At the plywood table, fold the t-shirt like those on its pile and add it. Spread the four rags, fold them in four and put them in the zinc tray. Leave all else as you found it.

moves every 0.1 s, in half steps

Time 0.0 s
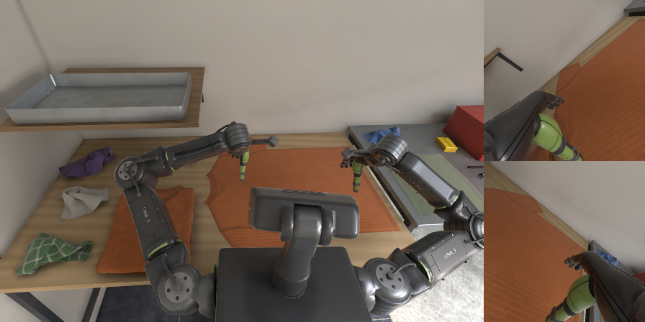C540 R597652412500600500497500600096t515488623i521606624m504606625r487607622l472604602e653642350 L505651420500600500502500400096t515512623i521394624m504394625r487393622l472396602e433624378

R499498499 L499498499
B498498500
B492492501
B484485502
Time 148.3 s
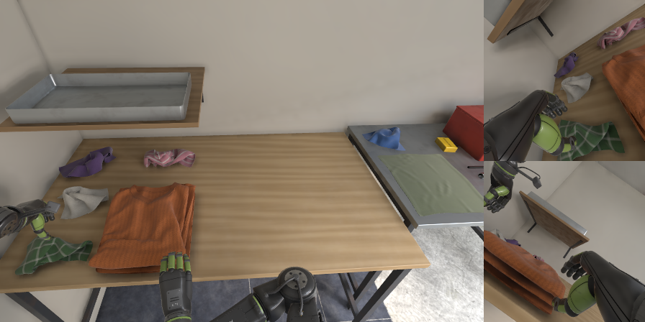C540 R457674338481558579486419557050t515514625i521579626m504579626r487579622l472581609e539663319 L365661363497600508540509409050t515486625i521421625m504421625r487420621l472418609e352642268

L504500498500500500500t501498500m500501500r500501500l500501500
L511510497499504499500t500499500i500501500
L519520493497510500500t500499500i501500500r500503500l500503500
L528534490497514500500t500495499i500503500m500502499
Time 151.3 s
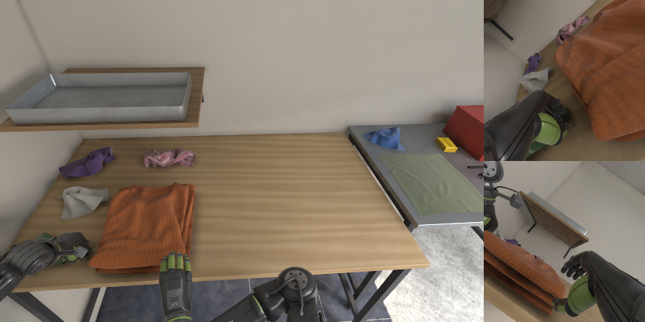C540 R457674338481558579486419557050t515514625i521579626m504579626r487579622l472581609e539663319 L381692357500600503511503401000t517454619i521440624m504440623r487440622l472438609e350651263

L502500494i500509498r500503500l500502500
Lt501491496i500511497m500504499r500502500l500502500
L502500494t501489496i499512497m500505499r500502500l500502500
Lt501487494i499513495r500502500l500502500
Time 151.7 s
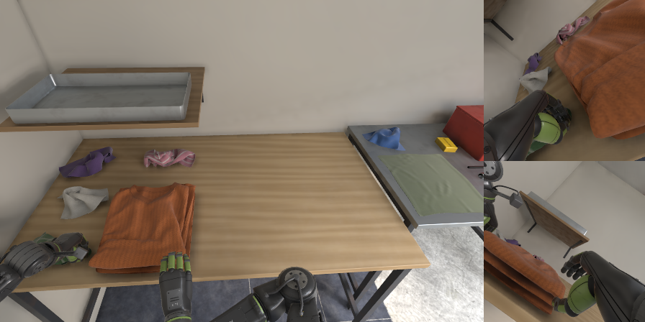C540 R457674338481558579486419557050t515514625i521579626m504579626r487579622l472581609e539663319 L381692356500600503511503401000t517451619i521445624m504442624r487443622l472441609e350651262

L501500496t501487494i499512496m500505499r500502500l500502500
L501500496r500503500l500503500
Lt501487493i499512495m500506498
Lt502486493i499513495m501507498r500502500l500502500
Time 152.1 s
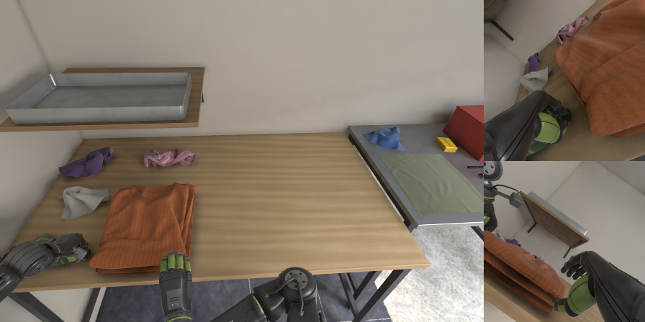C540 R457674338481558579486419557050t515514625i521579626m504579626r487579622l472581609e539663319 L381692356500600503511503401000t516451619i521444624m504443624r487446622l472444609e349651262

Lt502485493
Li499514495r500501500l500501500
Lt502484492i499514494m500507497r500502500l500502500
Li499515494m500508497
hold
Lt502484492
Lm501508497r500501500
L501498499l500501500e499490499
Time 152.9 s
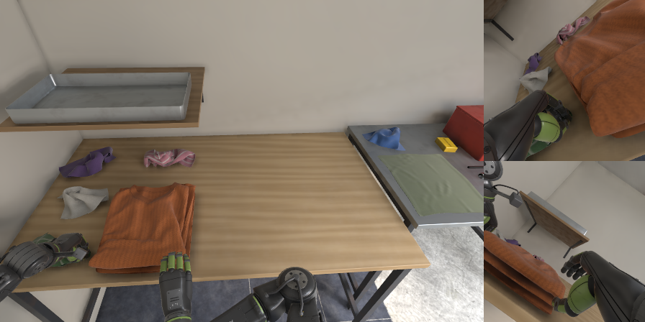C540 R457674338481558579486419557050t515514625i521579626m504579626r487579622l472581609e539663319 L381692356500600503511503401000t516450620i523445625m503443625r487448622l472446609e349651262

L500490497500500500500t502483491e500490500
L499480499i497515493
L497470500504500501500r500501500
L499464501
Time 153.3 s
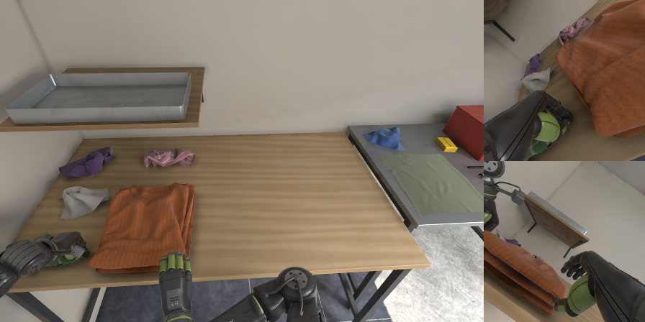C540 R456674338481558579486419557050t515514625i521579626m504579626r487579622l472581609e539663319 L380689356500600504511504401000t516450620i521444625m504443625r487449622l472447609e349649261

L497462500504500501500i499516493
L497462500506500500500
L496464502506500500500
L499468501504500501500m501509496
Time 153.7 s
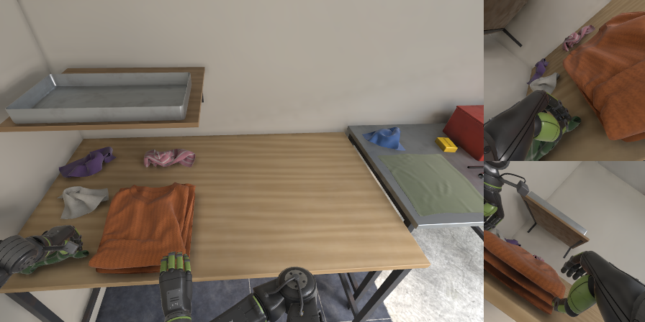C540 R457674338481558579486419557050t515514625i521579626m504579626r487579622l472581609e539663319 L379681357499600507511507401000t516449619i522445625m504443625r487449622l472447609e349648261

L499474501
L500482500501500501500
hold
hold
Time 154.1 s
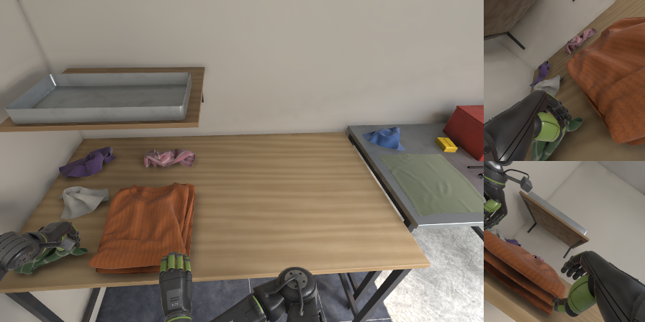C540 R457674338481558579486419557050t515514625i521579626m504579626r487579622l472581609e539663319 L379678357499600509511509401000t516449619i523445625m504443626r487449622l472447609e349647261

hold
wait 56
R515492495497500500500 L491486498
R529486491493498499500 L480474498503500500500
R543478490490496499500e547480499 L469458499506500500500
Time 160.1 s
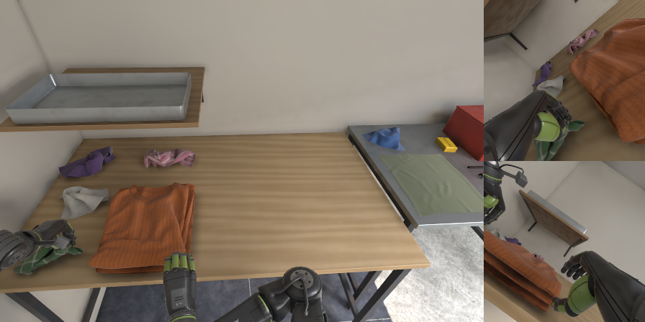C540 R460672337480561576485421559050t515514625i521579626m504579626r487579622l472581609e542662319 L376675357499600510511510401000t516449619i523445625m504443626r487449622l472447609e349647260

R552474490489496498500e556474497 L465446501507500501500
R558472492487496497500e562474491 L467436500507500501500
R559474494487498497500 L477432501509500502500
R561472498488500495500 L487430502509500502500
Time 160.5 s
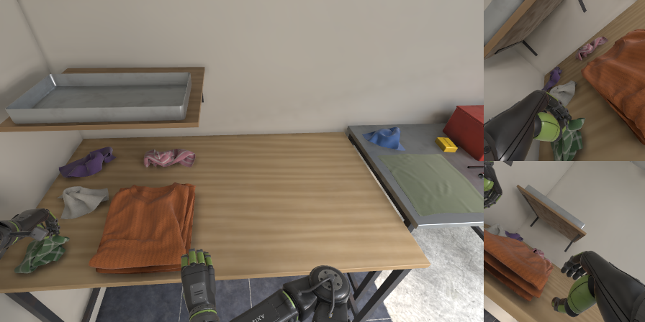C540 R472667335480569570482427566050t515514625i521579626m504579626r487579622l472581609e555657317 L369661358498599516511516402000t516449619i523445625m504443626r487449622l472447609e348645259

R557472502487502494500 L495428503510500501500
R553474504487504491500 L499428504510500501500
R550476504489506488500e539466486 L500428503511502502500
R548476506491508486500e529462488 L502428504511502502500e503480505
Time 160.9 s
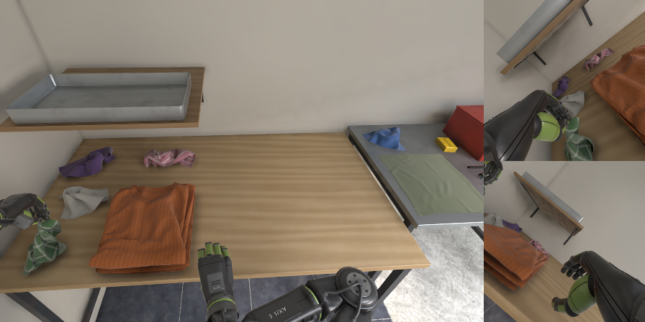C540 R484662336488576564479435573050t515514625i521579626m504579626r487579622l472581609e566652314 L369646359498597523510523403000t516449619i523445625m504443626r487449622l472447609e349642261

R547478504489510485500 L502428504511502502500
R546480506491510484500 L502428504511502502500
R544480507491512484500 L503428503513504501500
R543480506491510484500 L503428503513504501500
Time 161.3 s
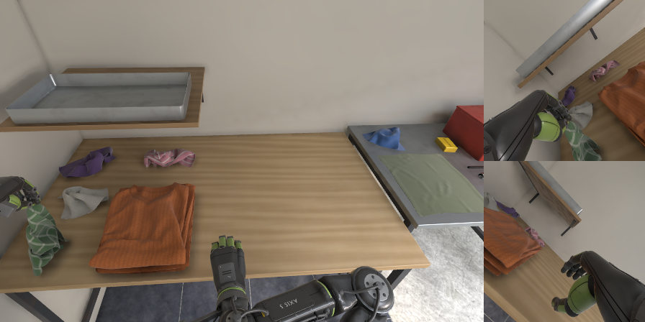C540 R494658338502581558478444579050t515514625i521579626m504579626r487579622l472581609e571645311 L369631361498595532508532406000t516449619i523445625m504443626r487449622l472447609e351638263

R541480505491510484500 L502428504511504502500
R539480505491508484500e518470489 L502428504511504502500
R539482505491508484500e520462486 L503426505513504501500
R537484506491506486500e519456479 L509428505511504499500
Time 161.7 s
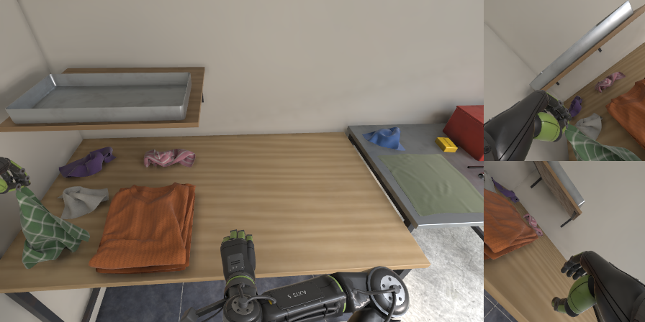C540 R502655339515584552476452585050t515514625i521579626m504579626r487579622l472581609e575639308 L369616362498592540505540408000t516449619i523445625m504443626r487449622l472447609e353633267

R536484505491506486500e523452477 L513430503510504501500
R534484504491506486500e519456479 L517430505511504502500
R533484502492506485500e516464482 L522430506513504501500
R531488504492504485500e512468481 L524432506510506501500
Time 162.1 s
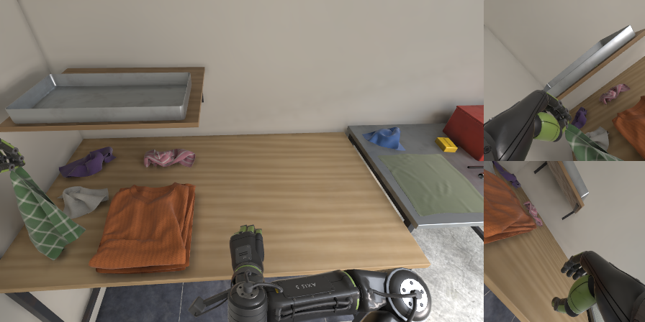C540 R510652340526585545475461589050t515514625i521579626m504579626r487579622l472581609e579630304 L372601364499588547501547412000t516449619i523445625m504443626r487449622l472447609e357627271

R531488504492504488500e513470479 L527434505510506501500
R530488502492504488500e512478484 L530434505511506499500
R527488503492504488500e506486490 L530434505511506499500
R527488503492504488500e505484488 L530434505510508501500
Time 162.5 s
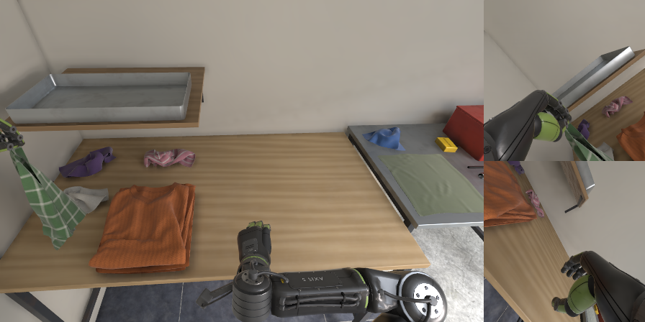C540 R516650340535585539475469592050t515514625i521579626m504579626r487579622l472581609e581625301 L378588366502585553497553415000t516449619i523445625m504443626r487449622l472447609e362621276

R524488503492504488500e505480488 L532436507510508501500
R520490502495502490500e505482488 L526448504508506500500
R514492499497500492500e504484490 L520462502
R508496500498500496500e504490493 L511480499503502500500
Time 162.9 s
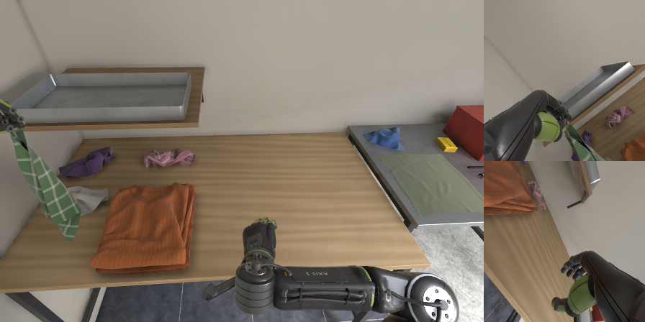C540 R520648341542584535474474593050t515514625i521579626m504579626r487579622l472581609e583621298 L383578367505582557494557418000t516449619i523445625m504443626r487449622l472447609e367615279

L504492498
hold
hold
hold
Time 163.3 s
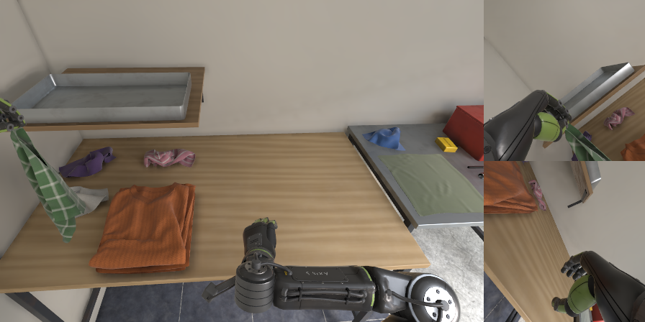C540 R520648341542584535474474593050t515514625i521579626m504579626r487579622l472581609e583621298 L383578368505582557493557418000t516449619i523445625m504443626r487449622l472447609e367614279

hold
hold
hold
hold
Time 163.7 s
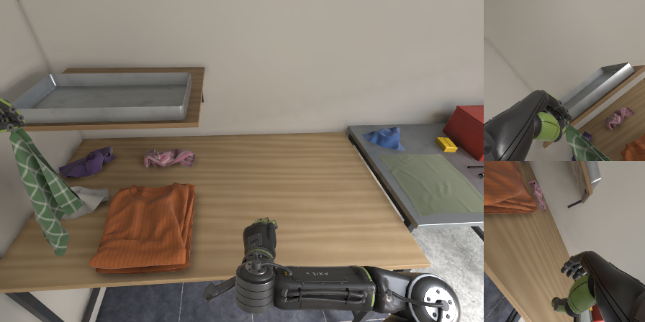C540 R520648341542584535474474593050t515514625i521579626m504579626r487579622l472581609e583621298 L383578368505582557493557418000t516449619i523445625m504443626r487449622l472447609e367614279

hold
hold
hold
hold
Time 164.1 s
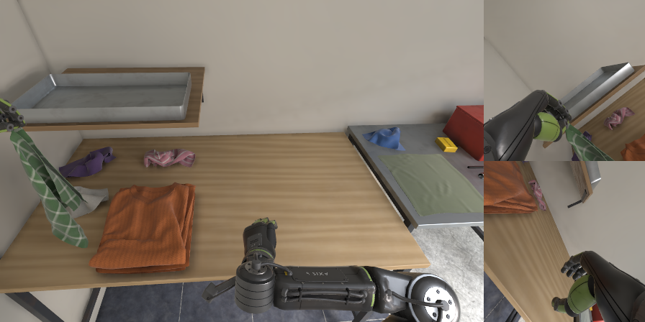C540 R520648341542584535474474593050t515514625i521579626m504579626r487579622l472581609e583621298 L383578368505582557493557418000t516449619i523445625m504443626r487449622l472447609e367614279

hold
hold
hold
hold
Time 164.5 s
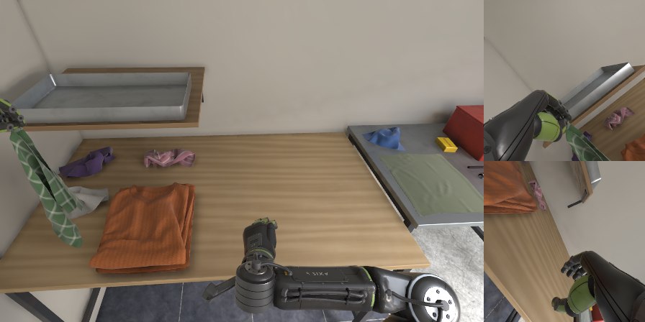C540 R520648341542584535474474593050t515514625i521579626m504579626r487579622l472581609e583621298 L383578368505582557493557418000t516449619i523445625m504443626r487449622l472447609e367614279

hold
hold
hold
hold
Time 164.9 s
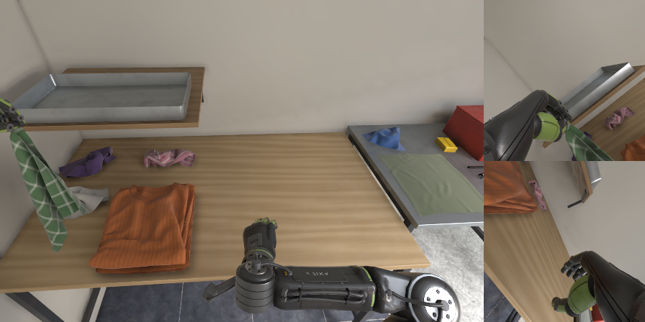C540 R520648341542584535474474593050t515514625i521579626m504579626r487579622l472581609e583621298 L383578368505582557493557418000t516449619i523445625m504443626r487449622l472447609e367614279

hold
hold
hold
hold
